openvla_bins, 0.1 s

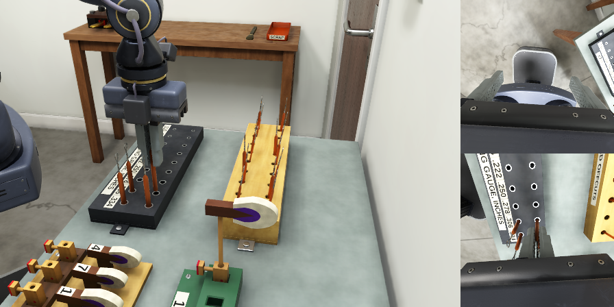R -123 5 634, 0 87 50, 98 9 -15, 6. L -317 -364 900, 0 87 50, 63 39 -68, 110. Camera 417, 0 -87 -50

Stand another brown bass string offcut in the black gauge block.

128 128 128 128 128 128 15 128 128 128 128 128 128 255
